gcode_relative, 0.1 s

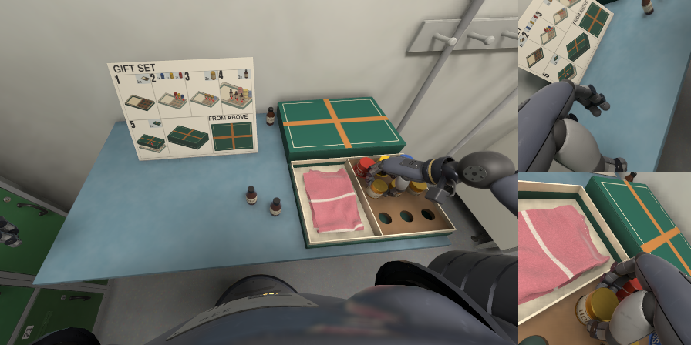R 347 -414 64, 1 1 -100, 90 43 1, 34, tips 15 20 124, 23 70 125, 6 69 125, -10 42 56, -22 41 51. L 268 440 205, 0 0 -100, -70 71 0, 65, tips 15 -7 125, 24 -87 126, 6 -87 125, -10 -40 66, -21 -39 59. Base. Head -10 55. Camera 121 -13 555, 56 -10 -82, -17 -98 0

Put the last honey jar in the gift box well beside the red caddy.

T1 G91 G1 X0.0 Y-0.1 Z-4.2 A0.0 B0.0 C0.0 S19.8
T2 G91 G1 X0.0 Y0.0 Z0.0 A0.0 B0.0 C0.0 S65.9
